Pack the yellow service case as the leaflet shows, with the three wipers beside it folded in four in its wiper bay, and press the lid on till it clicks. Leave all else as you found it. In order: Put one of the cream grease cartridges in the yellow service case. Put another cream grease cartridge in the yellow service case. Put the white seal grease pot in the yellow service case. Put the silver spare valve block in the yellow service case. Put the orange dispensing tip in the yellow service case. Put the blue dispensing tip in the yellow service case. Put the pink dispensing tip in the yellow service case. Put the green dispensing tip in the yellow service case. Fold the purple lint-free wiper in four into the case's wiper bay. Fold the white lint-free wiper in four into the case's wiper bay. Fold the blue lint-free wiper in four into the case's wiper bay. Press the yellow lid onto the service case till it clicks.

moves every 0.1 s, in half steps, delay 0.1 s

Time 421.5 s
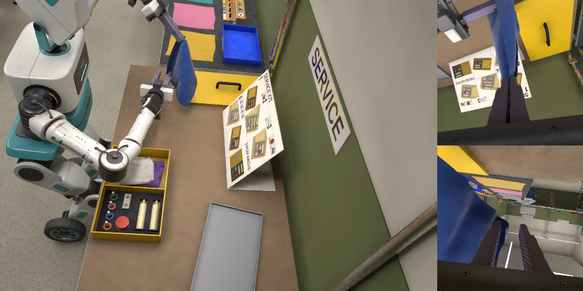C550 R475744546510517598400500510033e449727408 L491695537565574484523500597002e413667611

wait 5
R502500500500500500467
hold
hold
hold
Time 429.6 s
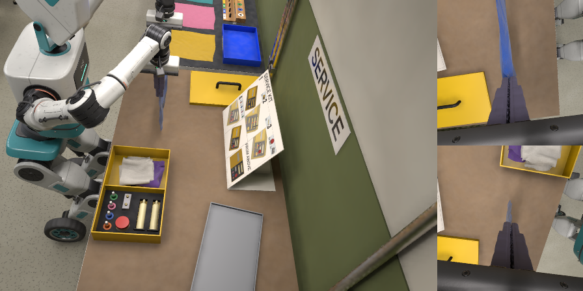C550 R476718484500599514400500498002e437672414 L475714535500600493400500498002e423661592

hold
hold
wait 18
R502504500 L500506502
R504510500 L502514502
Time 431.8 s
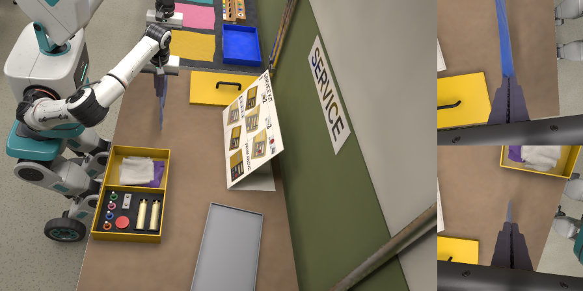C550 R476718484500599514400500498002e437672414 L475714535500600493400500498002e423661592

R506520499 L508526501
R508528499 L510536501
R508534499 L508542503
R504534498 L504544502
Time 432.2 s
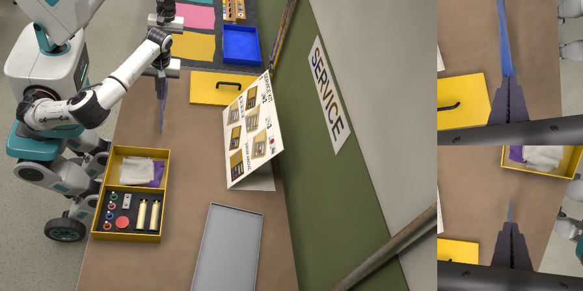C550 R478723484500599514400500498002e438674413 L476721535500600493400500498002e424664594

R494534499 L494542501e499504510
R484534501 L484540499
R474530500 L474534500
R468528497 L468530499
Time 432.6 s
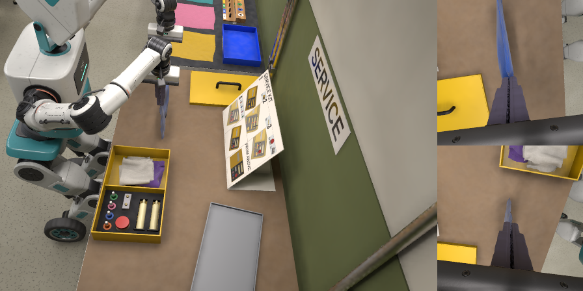C550 R476731484500599513400500498002e438677410 L474730535500600493400500498002e424665597

R464526499 L464526499
R462524499 L462524499
R460522499e487498483 L460522501
R460520499 L460522499
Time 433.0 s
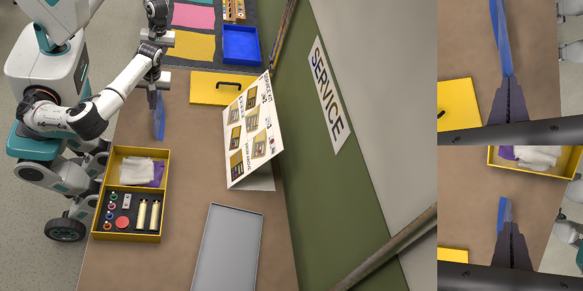C550 R468736484500599513400500498002e436678406 L467736535501600493400501498002e421665601

R460522499 L460522499
R462524499 L462524499
R462522499 L462524499e485496511
R460522499 L462524499
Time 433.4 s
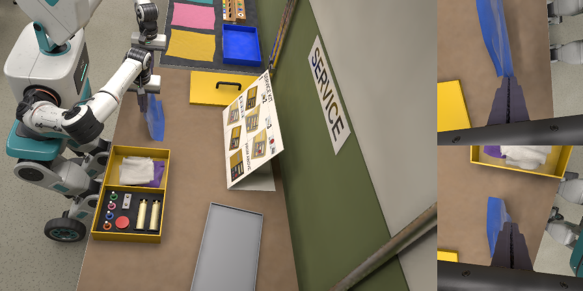C550 R459741484500599513400500498002e434678403 L458741535501600493400501498002e418665604

R462524499 L462526499
R464528499 L464528499
R466530499 L466528499
R466530497 L466528499
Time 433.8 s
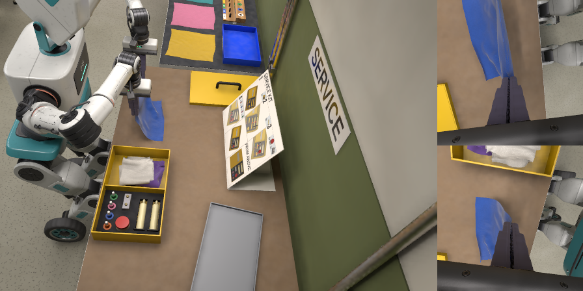C550 R451747484500599513400500498002e434680401 L450747535501600493400500497002e416665606

R466530499e495502492 L464530499
R466530499e495498494 L466530499
R466528499 L468528501
R470526499 L468526499
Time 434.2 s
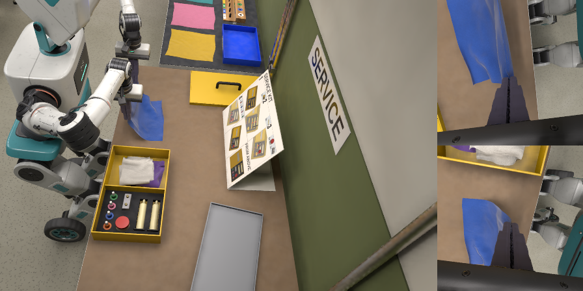C550 R444754483500599514400500498002e433680400 L442753535501600493400500498002e416665607

R476520498 L476520500e496496498
R486512499 L486514501
R494506499 L494506499
L498502500
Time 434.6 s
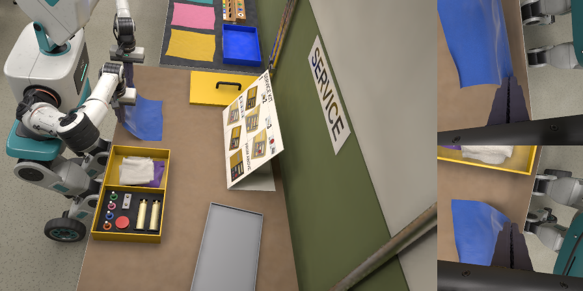C550 R439757483500599514400500498002e433680400 L438757535500600493400500498002e415664607

hold
hold
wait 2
R504500500502498504500 L506500501500500504500
R512500501501498508500 L512500501499500508500
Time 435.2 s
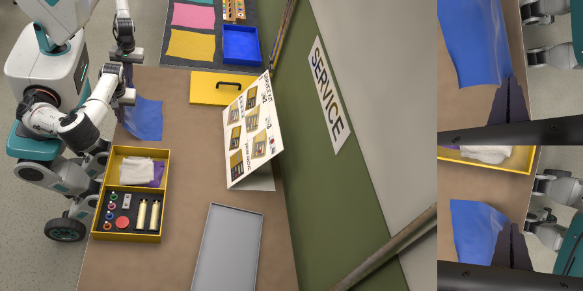C550 R439757483499599514400500498002e433680400 L438757535500600493400500498002e415664607

R522500502499498514500 L520502502501502512500
R530500503498496520500 L528502502501502516500
R534502503500496522500 L534502503500502520500
R536506501500498522500 L536506503500500522500
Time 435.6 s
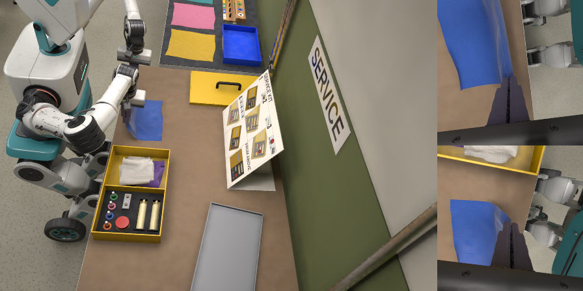C550 R445758484485598514401485495002e438685402 L444757535487599493401487499002e422669605

R534508501498498522500 L534510503500500520500
R534512503498496522500 L532512503498502520500
R534514503500496522500 L532514503498502520500
R534514503500498522500 L534516503500502520500
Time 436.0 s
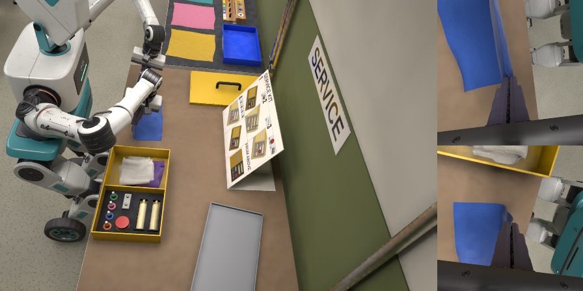C550 R453760484468594513405468493002e444691407 L451760536471596492404471500002e431676602

R532518503498498520500 L530520503500502518500e535526471
R530524503498496518500e525520534 L528526502501500516500
R526528502499496516500 L526528502499500514500
R526528500499498516500 L526528502499502514500
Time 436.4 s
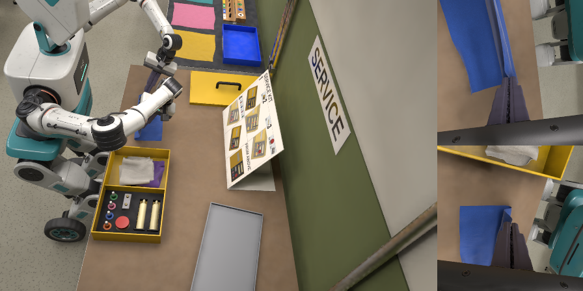C550 R459764485455589511410456491002e449695413 L457764536460591493408460500002e436681597

R526528500501498516500 L526530500501502514500
R526530502501498516500 L524530500501500514500
R524532502499498516500 L522530502501500514500
R522532502499498514500 L522532504499502514500
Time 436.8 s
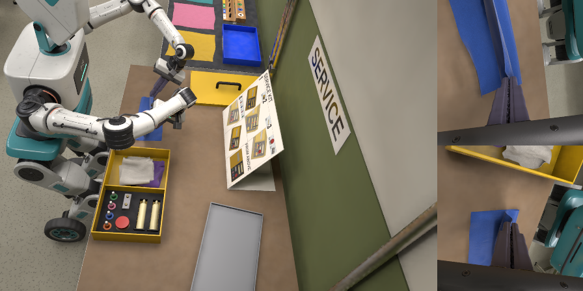C550 R464770485444582510417445490002e453701420 L462770536450586493413450501002e443689591

R520532502499498512500 L520532502499502512500
R518530500499498510500 L516530499499500510500
R514522501499500508500 L512524501501500506500
R508514501499500506500 L508516501502500504500
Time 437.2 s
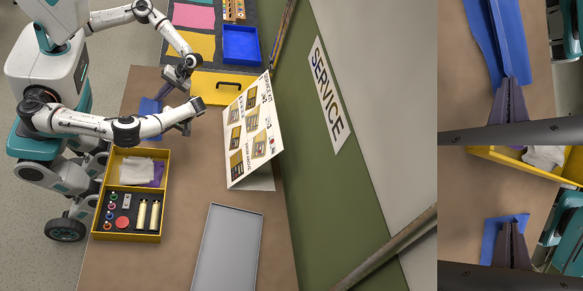C550 R469777485436576509423437489002e457710429 L466777536442581493418442502002e449699585

R504508500 L504506500
hold
hold
hold
R500498500500500500512 L500500500498500500512
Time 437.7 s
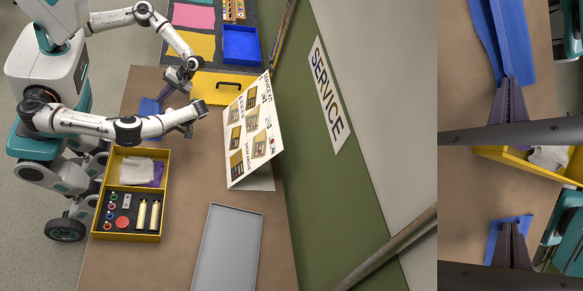C550 R469778485435576509424436489002e458711431 L467778537442581493419442502002e449700584

hold
L500500500
hold
hold
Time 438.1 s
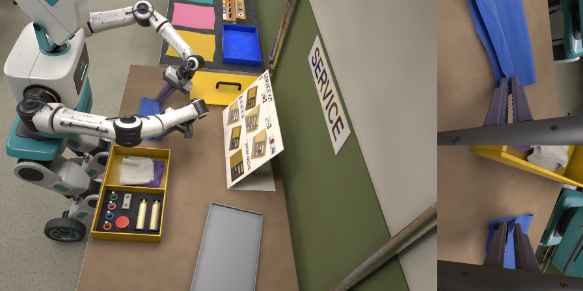C550 R469778485435576509424436489014e458711431 L467778537442581492419442502014e449700584

hold
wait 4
R500500496 L502500502
R503498490 L503498508
R506496480 L505496516
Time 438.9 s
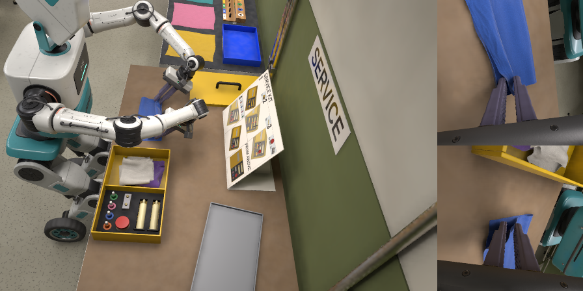C550 R469778485435576509424436489014e458711430 L467778537442581492419442502014e449700584

R509494471 L506494527
R511488467500500496500 L507490533
R511480469499502492500 L507486533502500496500
R508472475497502488500 L506478529505500492500
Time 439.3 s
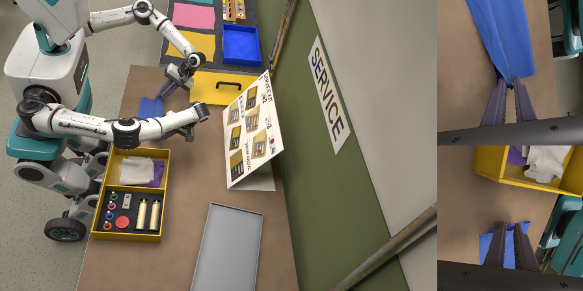C550 R471776478437577509423438489014e456709425 L469777543442581492419442502014e448699588

R506466480495500484500 L504472522505500488500e484464517
R501464486494498479504e482450472 L502468518505498484503e478456520
R495462494496496476500 L501466514506496482500e474454526
R492462499496492476508 L499464510506492480507
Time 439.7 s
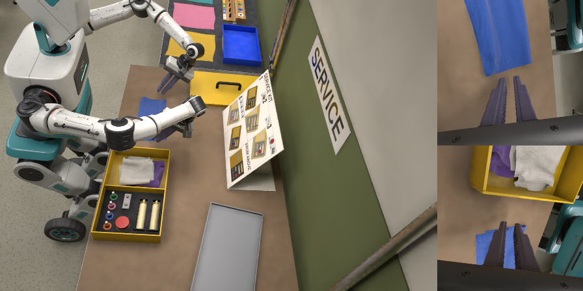C550 R472769475448585506415449491014e452699418 L470770547450587495413450499014e443690593

R490462501496490476500 L498464504506488478500
R490464503496490476511 L498466502504488476504
R490462501496492476500 L496464502504488476500
R490462503498492476503 L496464504506488478504
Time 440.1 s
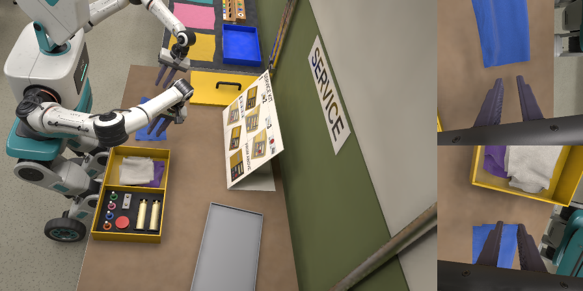C550 R470762475463593501408463487026e449692415 L469764548464593495407464491025e437683598

R490464503498490476500 L498466504506488478500
R492470501498492480500 L498472502504490482500
R494478501497496488500 L498480502503494488500
R498488502499498494500 L500490502501496494500
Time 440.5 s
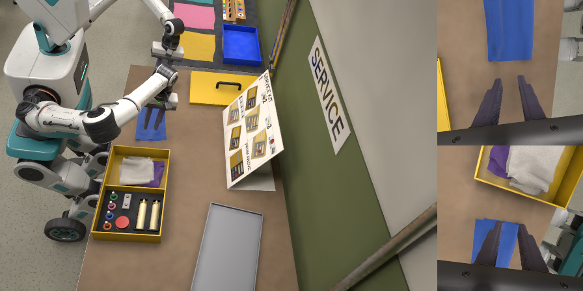C550 R468753475481598497404481481029e444684412 L468756549481598496404481482029e428674603

R500496500 L500496500
L500500500500500500500
hold
hold
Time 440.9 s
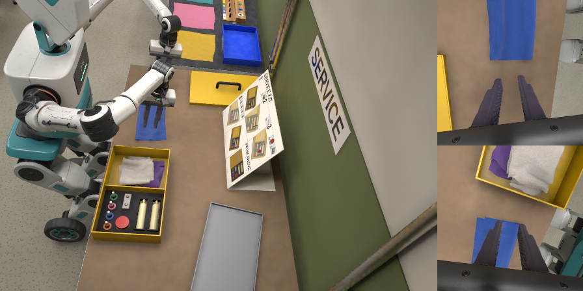C550 R468752475483598497403483481029e443684412 L468755549483598496403483481029e428674604

R497502508500494500500 L502500500500496500503
R495504516500488498503 L502500498502490498504
R490506527500480496500 L504502496502482498500
R487506539500472496500 L506502495504474496506e502504500
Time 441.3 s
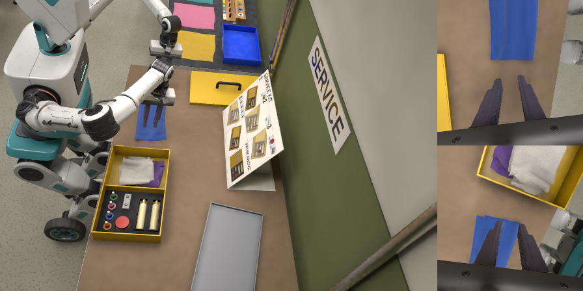C550 R467753478484599496405484475030e445684414 L469755549484599496404483475030e428674604

R484506547500466496500 L508502495504470496500
R484508549500464496500 L508504495504468496500
R484508549501464494500e512492545 L509504493504468496500
R484508549501464494500e510490545 L509502493504470496504
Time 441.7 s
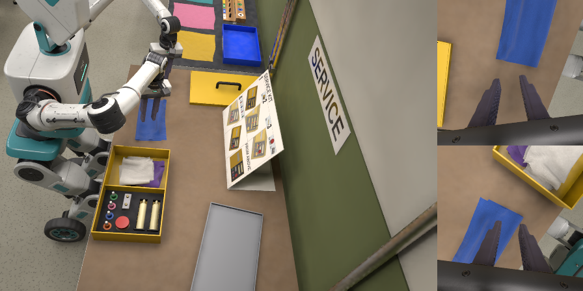C550 R463755488489599492414487451032e448683423 L471756548487599496412487454035e428673603

R484508549501464494503 L506502495504470496500e502500498
R484510549500464496500 L506504495502468496500
R484508551500466496500 L508506495502468496500e502504500
R486508551501466494500 L508502495504468496504
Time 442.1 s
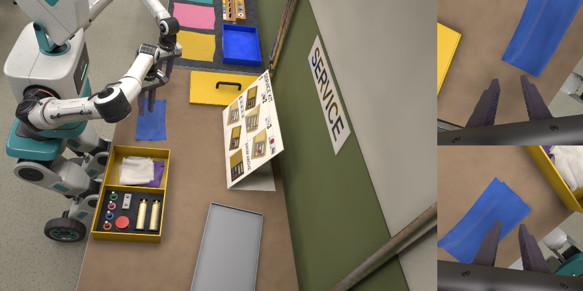C550 R460756499495599490429489430035e450682433 L472757546491599496425490434039e428673602

R486508549501464494500 L507502493504468496500
R484508551500464496500 L509502493504468496500
R486508551500466496500 L506506495504468498500e505500492
R487512553501466494503 L506506495504470498500e508508499
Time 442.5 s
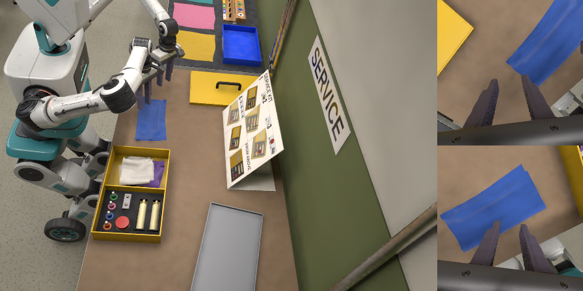C550 R457758508502599489447491415035e451683441 L474757545494600498441494420043e428672600

R489516557501466494500 L503510492502470498500
R491520559500468496500 L501514492502468500503
R490522565500468496500 L497516486502466502500
R493522562497468494500 L497520492506466503500
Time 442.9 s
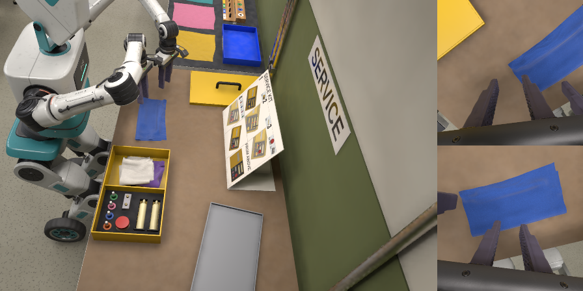C550 R455762522508599492472494404037e452685455 L474760543494600497464495407044e430673599

R493522562499468494500e490508563 L497520492504468500500e509506493
R493524562498470496500 L497518492502468500500e510514499
R493530552498474496500 L497518492502470502500e508510499
R495534538500482496500 L497516494502472502500
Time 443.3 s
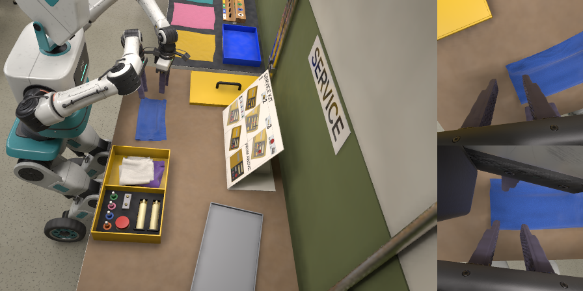C550 R453767535514599492495493400038e450688468 L474764541494600498488497401046e432674597

R498530520502490498500 L497512494502478502500
R501522506 L498508496500486500500
R500512500
L500500500500498500500
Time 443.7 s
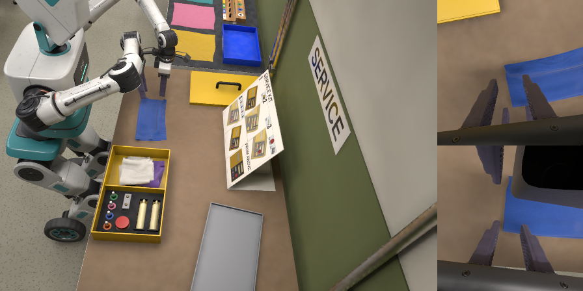C550 R453773539515599493502493400038e450691470 L473766540493600498502498400046e432674596

hold
hold
R500504500
R500508502
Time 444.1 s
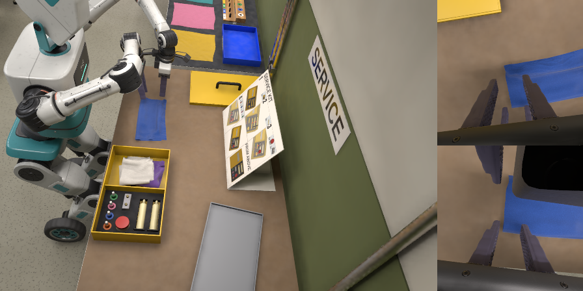C550 R452773539516599494501493400038e450691470 L473766540493600498503498400046e433674596

R498514502
R498518502
R496520502
R498520502
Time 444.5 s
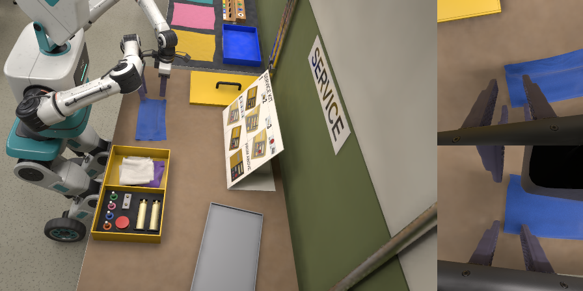C550 R452776540516599494501493400038e450692471 L473766540493600498503498400046e433674596

R498516500
R500510500
hold
hold
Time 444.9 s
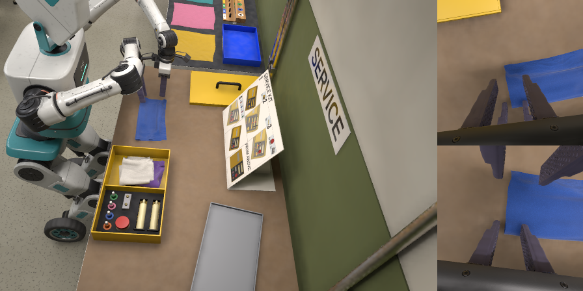C550 R452779540516599494501493400038e451694472 L473766540493600498503498400046e433674596

hold
R500504500
R500512500
R500516500
R500516500
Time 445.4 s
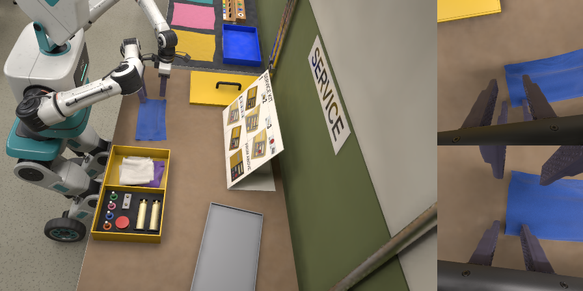C550 R452781540516599494501493400038e451695472 L473766540493600498503498400046e433674596

R502514498
R502514498
R502512498
R500510498
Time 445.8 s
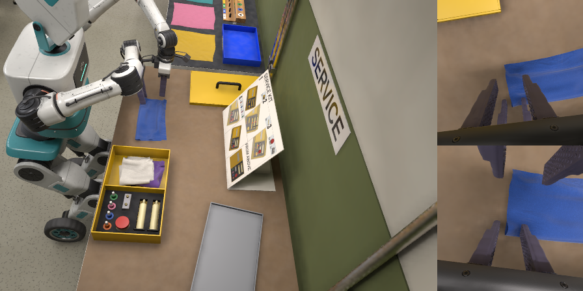C550 R452782540515599495501495400037e451695472 L473766540493600498503498400046e433674596

R500508498496500500463
hold
hold
hold
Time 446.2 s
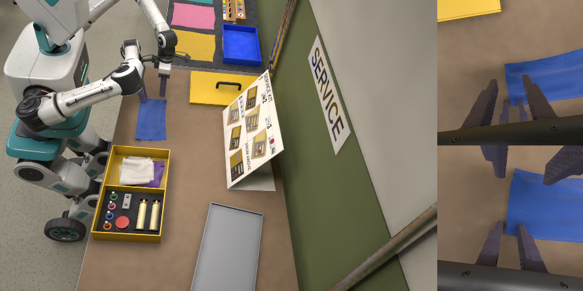C550 R452782541516599494501494400006e451695472 L473766540493600498503498400046e433674596

R501506494
hold
R500508496
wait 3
R500504496
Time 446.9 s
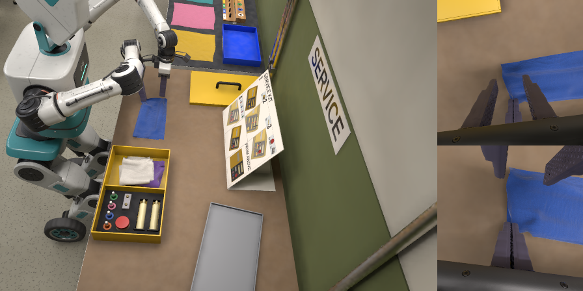C550 R452782540515599494501494400002e451695472 L473766540493600498503498400046e433674596

R501500494500500498500
R501490494500500496500
R500480496501498494500
R502472500503498492500
R504472500503500490500
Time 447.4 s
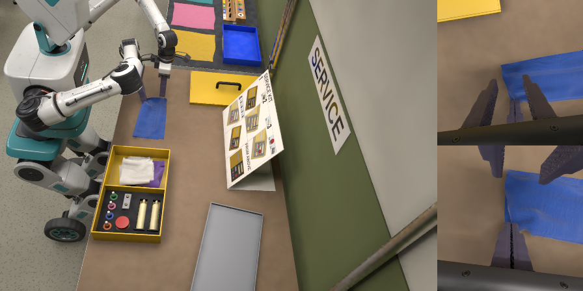C550 R452779539519598494502494400002e450692471 L473766540493600498503498400046e433674596

R502472500503500488500
R502472502503498488500
R504472502503498488500
R504474502503500488500
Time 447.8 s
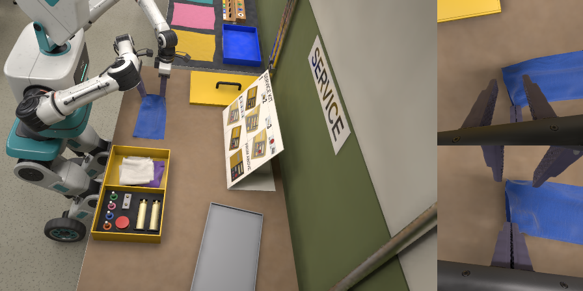C550 R453773540527596497502496400002e449687470 L473766540493600498503498400046e433674596

R502482502503500492500
R502488502500500496500
R502494500500500498500
hold
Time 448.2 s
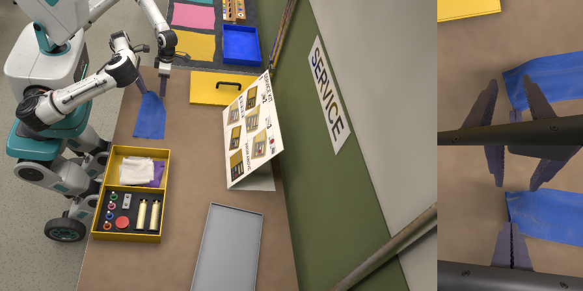C550 R453769540532595498502497400002e448685471 L473766540493600498503498400046e433674596

hold
L498504500
L496508500
R500500502500500498500 L492512501
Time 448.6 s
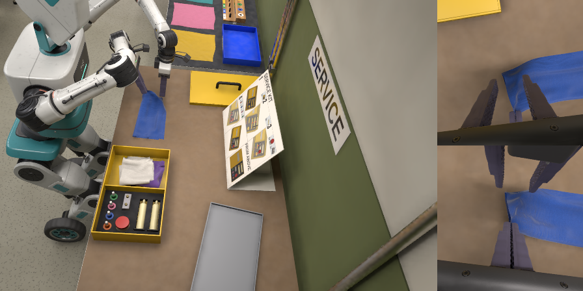C550 R453769540533595498502498400002e448685470 L473766540493600498503498400046e433674596

R502500502 L490516501
L490520501
R502498502 L490522501e505514510
R500498502500500498500 L490522499e507520513
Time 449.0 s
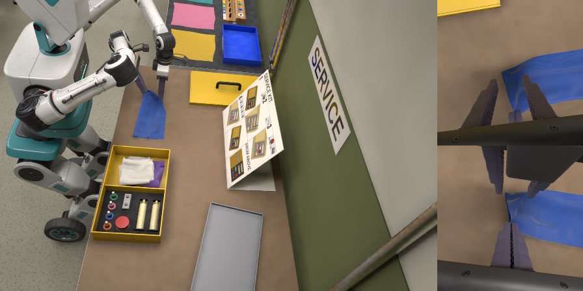C550 R453769540533594498502498400002e447685471 L471770540493600498503498400046e433675597

R500500502 L490520499e505518510
L490522499
R502500502500500498500 L494522499500500498500
L494522499
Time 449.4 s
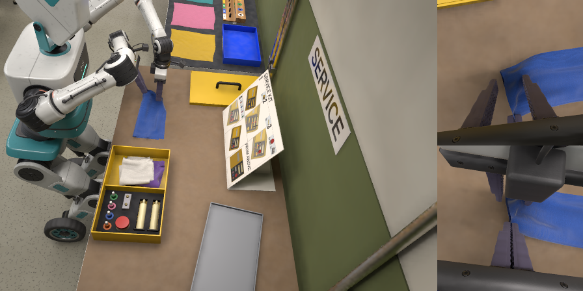C550 R453769540534594498502498400002e447684471 L469775540493600498503498400046e434679599

L494522499500500498500
L496522500
R500502502500500498500 L496522502
L496516500
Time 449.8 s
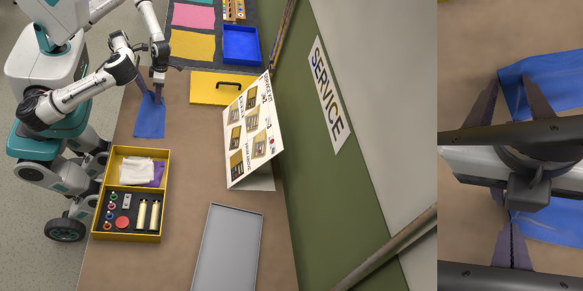C550 R454769541535594498502498400002e447684472 L468780540495600498503498400046e435680599

L498510500
hold
hold
hold
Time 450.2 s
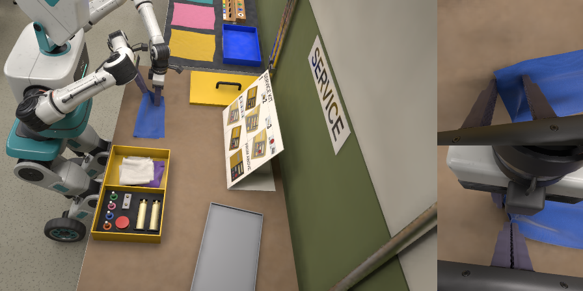C550 R454769541536593498502498400002e447684472 L467782540495600498503498400046e436681599

L500496500500500500490
L500492500500500500490
L500494502500500500490
L500498504500500500490
L499500506500500500497
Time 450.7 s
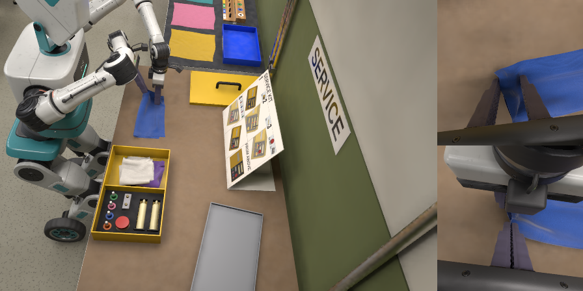C550 R454769541536593498502498400002e447684472 L467781541495600498503498400036e435680599

L501500506e499510514
L502506504e503518514
L500510502e505518510
L500506500
